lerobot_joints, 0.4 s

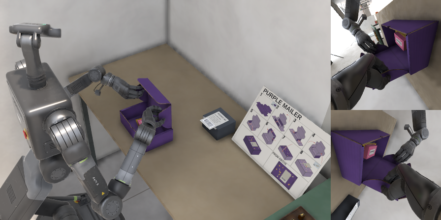R joints 10 23 -13 125 54 -56 -101, 468 -100 935, 92 16 -35, -20 98 -6, 2, tips 16 35 121, 20 48 122, 5 56 121, -12 65 121, -28 58 109. L joints 9 23 -11 125 56 -57 -103, 469 109 932, 92 -16 -35, 20 98 6, 1, tips 17 -37 121, 20 -49 124, 4 -56 121, -12 -65 120, -28 -58 109. Torso joints 289. Base. Camera -180 -1239 2166, 38 64 -67, 86 -51 0
{"right_j1.pos": 9.9, "right_j2.pos": 23.4, "right_j3.pos": -13.0, "right_j4.pos": 125.2, "right_j5.pos": 53.9, "right_j6.pos": -56.0, "right_j7.pos": -100.9, "right_grip.pos": 2, "right_thumb_x.pos": 16.4, "right_thumb_y.pos": 35.0, "right_thumb_z.pos": 120.9, "right_index_x.pos": 20.2, "right_index_y.pos": 47.7, "right_index_z.pos": 122.4, "right_middle_x.pos": 4.7, "right_middle_y.pos": 55.7, "right_middle_z.pos": 120.7, "right_ring_x.pos": -12.4, "right_ring_y.pos": 64.5, "right_ring_z.pos": 120.6, "right_little_x.pos": -27.8, "right_little_y.pos": 58.1, "right_little_z.pos": 109.0, "left_j1.pos": 8.9, "left_j2.pos": 22.9, "left_j3.pos": -10.9, "left_j4.pos": 124.8, "left_j5.pos": 55.6, "left_j6.pos": -56.7, "left_j7.pos": -103.1, "left_grip.pos": 1, "left_thumb_x.pos": 16.6, "left_thumb_y.pos": -36.9, "left_thumb_z.pos": 121.0, "left_index_x.pos": 20.5, "left_index_y.pos": -49.0, "left_index_z.pos": 123.6, "left_middle_x.pos": 4.1, "left_middle_y.pos": -56.4, "left_middle_z.pos": 120.9, "left_ring_x.pos": -11.9, "left_ring_y.pos": -65.1, "left_ring_z.pos": 120.4, "left_little_x.pos": -27.7, "left_little_y.pos": -58.3, "left_little_z.pos": 109.0, "t1.pos": 289.4, "forward.pos": 0.0, "left.pos": 0.0, "turn_left.pos": 0.0}

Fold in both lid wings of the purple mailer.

{"right_j1.pos": 10.1, "right_j2.pos": 23.4, "right_j3.pos": -13.2, "right_j4.pos": 125.1, "right_j5.pos": 54.1, "right_j6.pos": -56.2, "right_j7.pos": -101.0, "right_grip.pos": 0, "right_thumb_x.pos": 19.3, "right_thumb_y.pos": 66.9, "right_thumb_z.pos": 106.6, "right_index_x.pos": 17.3, "right_index_y.pos": 21.2, "right_index_z.pos": 109.1, "right_middle_x.pos": 4.3, "right_middle_y.pos": 45.1, "right_middle_z.pos": 119.5, "right_ring_x.pos": -12.4, "right_ring_y.pos": 60.5, "right_ring_z.pos": 120.3, "right_little_x.pos": -27.9, "right_little_y.pos": 49.4, "right_little_z.pos": 109.0, "left_j1.pos": 9.2, "left_j2.pos": 22.9, "left_j3.pos": -11.1, "left_j4.pos": 124.6, "left_j5.pos": 55.6, "left_j6.pos": -56.9, "left_j7.pos": -103.2, "left_grip.pos": 0, "left_thumb_x.pos": 19.6, "left_thumb_y.pos": -68.6, "left_thumb_z.pos": 104.9, "left_index_x.pos": 17.5, "left_index_y.pos": -21.3, "left_index_z.pos": 109.2, "left_middle_x.pos": 4.1, "left_middle_y.pos": -47.7, "left_middle_z.pos": 119.7, "left_ring_x.pos": -12.0, "left_ring_y.pos": -61.2, "left_ring_z.pos": 119.9, "left_little_x.pos": -27.9, "left_little_y.pos": -48.5, "left_little_z.pos": 109.2, "t1.pos": 289.4, "forward.pos": 0.1, "left.pos": 0.1, "turn_left.pos": 0.0}
